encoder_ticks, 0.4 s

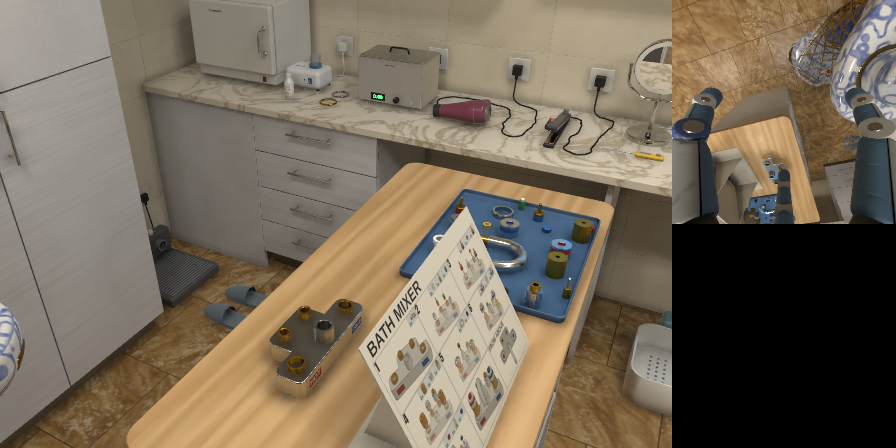R joints 14 -14 -33 110 -8 82 -136, 230 -244 385, 0 0 -100, 0 100 0, 142, tips 0 -82 147, 71 41 147, -71 41 147. Torso joints 591. Base. Camera 558 -875 810, 21 83 -52, 97 -26 -2
2207,1891,1668,3296,1962,2980,505,142,0,-82,147,71,41,147,-71,41,147,591,0,0,2048

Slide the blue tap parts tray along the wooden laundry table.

2207,1892,1668,3296,1962,2980,506,142,0,-82,147,71,41,147,-71,41,147,591,46,84,1994
